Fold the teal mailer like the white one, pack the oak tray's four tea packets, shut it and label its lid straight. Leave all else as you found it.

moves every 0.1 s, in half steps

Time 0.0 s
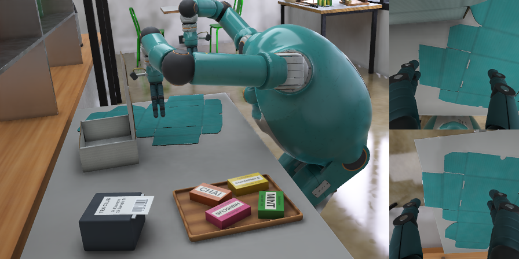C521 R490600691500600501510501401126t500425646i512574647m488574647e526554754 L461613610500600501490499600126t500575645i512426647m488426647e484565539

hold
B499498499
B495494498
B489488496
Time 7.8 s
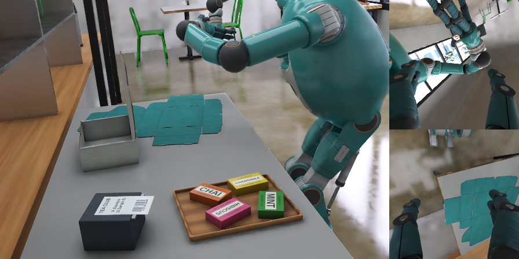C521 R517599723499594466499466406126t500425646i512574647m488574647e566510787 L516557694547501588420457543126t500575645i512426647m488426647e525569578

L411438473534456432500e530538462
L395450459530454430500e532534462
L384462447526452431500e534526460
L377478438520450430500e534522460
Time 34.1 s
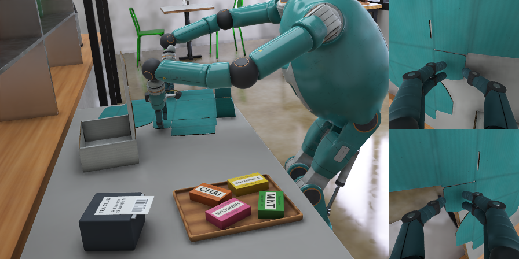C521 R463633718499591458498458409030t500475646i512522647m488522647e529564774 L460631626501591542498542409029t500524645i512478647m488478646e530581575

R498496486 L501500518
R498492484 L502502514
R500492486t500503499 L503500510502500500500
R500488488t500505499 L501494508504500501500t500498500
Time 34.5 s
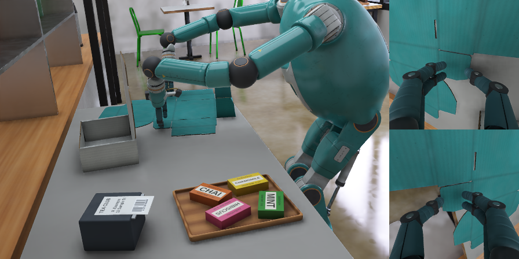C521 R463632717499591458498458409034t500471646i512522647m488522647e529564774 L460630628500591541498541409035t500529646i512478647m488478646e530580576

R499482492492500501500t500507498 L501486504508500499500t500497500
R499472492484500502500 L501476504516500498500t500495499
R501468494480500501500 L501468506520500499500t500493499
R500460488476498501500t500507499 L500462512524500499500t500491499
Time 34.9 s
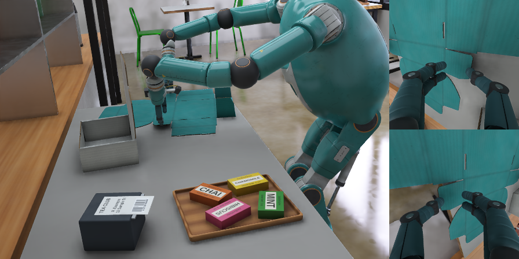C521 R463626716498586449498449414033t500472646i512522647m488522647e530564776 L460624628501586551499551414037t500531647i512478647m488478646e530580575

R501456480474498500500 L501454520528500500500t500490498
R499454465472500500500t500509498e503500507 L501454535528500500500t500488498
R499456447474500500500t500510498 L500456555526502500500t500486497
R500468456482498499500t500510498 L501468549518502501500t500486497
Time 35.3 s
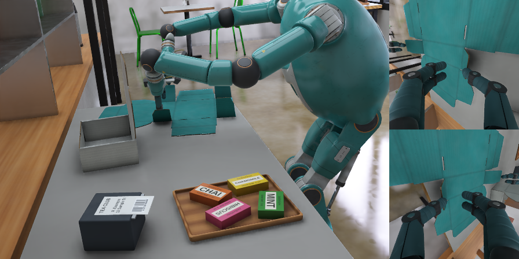C521 R463615709498577436499436423025t500480644i512523647m488523647e531563778 L460613634501577564499564423025t500520644i512478647m488478646e531580574

R500482486494498499500t500505500 L499484518506502499500
R500502530510500499500t500500501 L500504472492500499500e504484486
R501528561522502501500t500496501 L501528439480500501500t500504501
R503558565526502500500t500494501 L501556434474500500500t500507502
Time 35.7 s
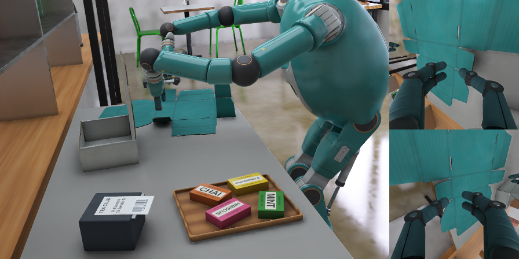C521 R463619717498582443499443418025t500480645i512523647m488523647e532561779 L460617627501582557498557418024t500518644i512478647m488478646e531578572

R501574547527500498500 L501572452474500500500t500507502
R499568524520500499500t500497501 L499566476478500501500
R498548502512500500500 L498548498488500500500
R500528488506500501500 L500528514494500499500
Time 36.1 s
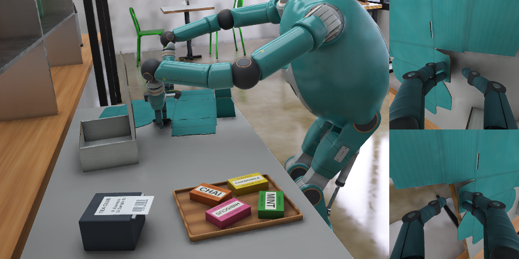C521 R463631721499589454498454411029t500476646i512523647m488523647e531565777 L460630623501589546498546411029t500524646i512478647m488478646e531580573

R499512476e492498487 L501512524
R500504470 L500504530
R500500472 L500500528
R501496480 L501496520502500500500
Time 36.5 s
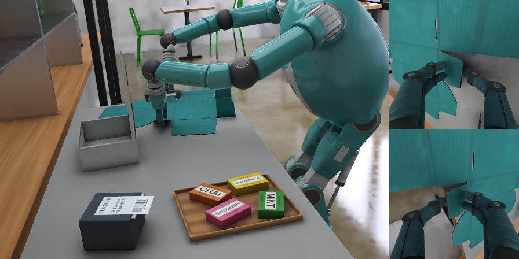C521 R463632716499589455499455411029t500476646i512523647m488523647e530565774 L460631629501589545498545411029t500524646i512478647m488478646e530581576

R500484486496500499500 L500486514504500501500
R500474486490500501500 L500474514508500501500
R499464482486500500500 L501462520514500500500
R499460476482500499500 L500460526518500499500
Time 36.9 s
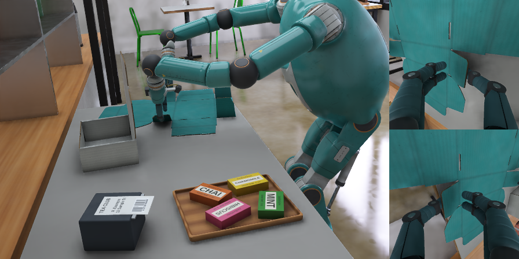C521 R463626712499585448498448415029t500476646i512523647m488523647e530564775 L460624632501585552498552415030t500524646i512478647m488478646e530581576

R501464468480500501500 L500464530520500499500
R501474466480500501500 L499474534520500501500
R499480464480500499500 L501480538520500501500
R498488459484500500500 L500488540516500500500
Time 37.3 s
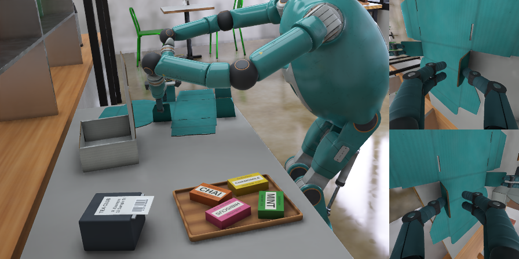C521 R462620704499577436498436423030t500476646i512523647m488523647e530566775 L460618640501577564498564423030t500525646i512478647m488478646e530582577

R498496455490500501500e492506487 L500496542512500500500
R500504458494500501500e490506484 L500506542
R500512460e489508480 L500512540t500499499
R499518464 L501518538t500499499
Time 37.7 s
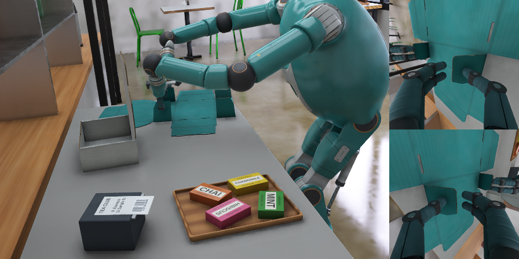C521 R462621695498574433499433426029t500476646i512523647m488523647e528567771 L461620649501575567498567425030t500525645i512478647m488478646e529585581

R499524467 L501524533
R500528472t500499500 L500526526t500498500
R499530480 L499528520
R500528486 L500530516
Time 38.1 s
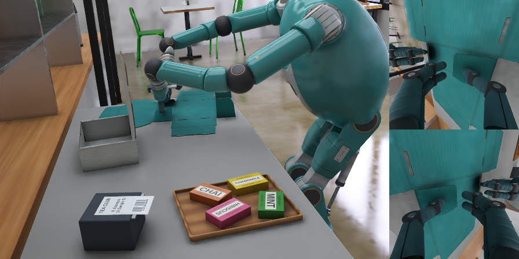C521 R462627689498574433499433426029t500476645i512523647m488523647e526571767 L461625655501575567499567425028t500523645i512478647m488478646e528587585

R499528490 L501530510
R499524494t500499500 L501524506t500501500
R499518496 L501518504
L501514504
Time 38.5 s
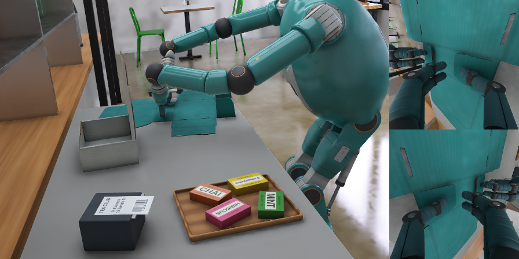C521 R462630689498574433499433426025t500480644i512523647m488523647e526573765 L461628655501575567498567425025t500519643i512478647m488478646e529589586

Rt500495502 Lt500505502
R500498500t500493502 L500498500t500507503
R501478506t500492503 L501478494t500508503e498488486
R501460520t500492503 L501460480t500509503e499480476
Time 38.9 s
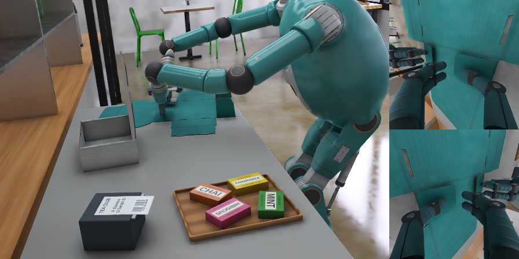C521 R462628690498575433499433425030t500475645i512523647m488523647e526572766 L461626655501575566499566425030t500524646i512478647m488478646e528588585

R501448535t500495502 L499448467t500506502e502476474
R502450545 L498450457502500500500e504476472
R501460553t500501499 L500460445t500499500
R500464559t500503499e514474530 L498462441t500497499
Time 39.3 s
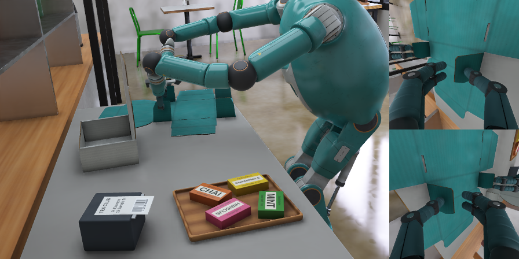C521 R462618700498574433499433426033t500473646i512523647m488523647e529567773 L461616644501574567499567426033t500528647i512478647m488478646e529583579

R502462559t500504499e514472530 L500460441t500496499
R501466547 L499466453t500497499
R503486523 L501486478
hold
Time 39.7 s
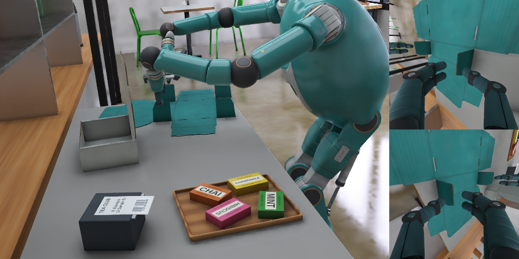C521 R463613708498574433499433426030t500476646i512523647m488523647e531563778 L461611637501574567498567426030t500524646i512478647m488478646e530580574

L500502500
hold
hold
R512500518t500496500i500504500m500504500 L511500481t500504500i500496500m500496500
R525500536t500488500i500513500m500513500 L522500461t500512500i500487500m500487500
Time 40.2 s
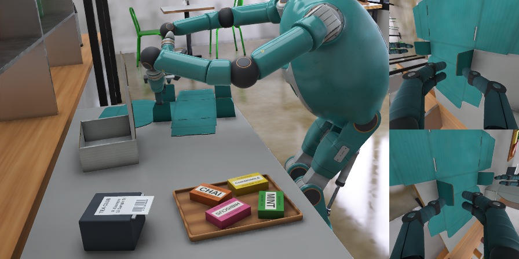C521 R463613709498574433499433426031t500475646i512523647m488523647e532563779 L461611635501574567498567426031t500525646i512477647m488477647e531580573

R532500543t500480500i500520500m500520500 L529500452t500520500i500480500m500480500
R535502539t500475500i500525500m500525500 L531500454t500525500i500475500m500475500
R535504539t500476500i500525500m500525500 L532504456t500524500i500475500m500475500
R535506537 L534506458
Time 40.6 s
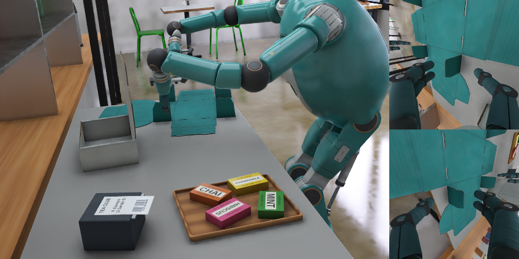C521 R471613718498574433499433426084t500449646i512550647m488550647e540562788 L468611625501574567499567426084t500551646i512450647m488451647e538581564

R536510533 L536510463
R538512532 L538512463
R540514532e536490531 L539514465
R540514532e534488529 L539514467
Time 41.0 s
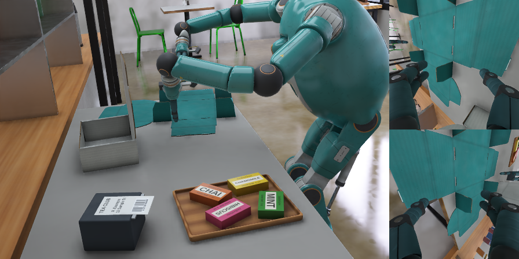C521 R479615725498574433499433426100t500441646i512558647m488558647e547561795 L476614617501574567499567426100t500559646i512442647m488442647e546583556

R540514532e535490527 L539514467
R538514532 L541514467
R538514532 L541514465
R536514529 L537514469
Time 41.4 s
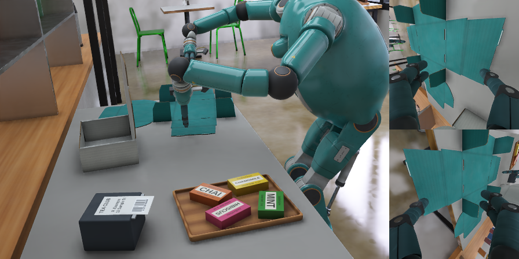C521 R487618732498574433499433426100t500441646i512558647m488558647e555559801 L485617610501574567499567426100t500559646i512442647m488442647e555583549

R524508518 L523508481
hold
hold
hold
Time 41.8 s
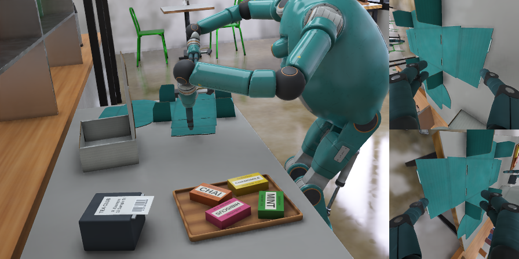C521 R490619734498574433499433426100t500441646i512558647m488558647e558558802 L488618608501574567499567426100t500559646i512442647m488442647e558583547

R501518496 L506518503e507500497
R503534492 L512536504
R503536494500498498500 L510536503498500500500
R500524498 L502524502
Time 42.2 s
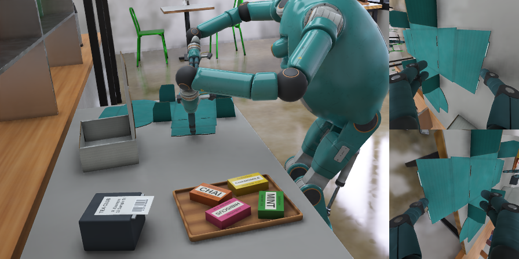C521 R491625733499574433499433426100t500441646i512558647m488558647e557561802 L489623608501574567499567426100t500559646i512442647m488442647e560585547

R500512500 L500512500
hold
hold
Lt500502499
R500500498 L500504502t500503499
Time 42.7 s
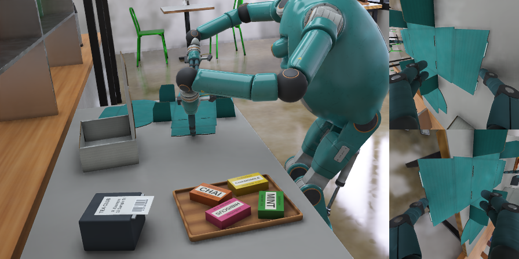C521 R491626733500574433499433426100t500441646i512558647m488558647e557562801 L489624608501575566499566425098t500557646i512442647m488442647e560585547

R499500494 L501502510
R500500488 L501500518t500504500
R500496486 L501500520t500503500
R500494488t500501500 L500500514
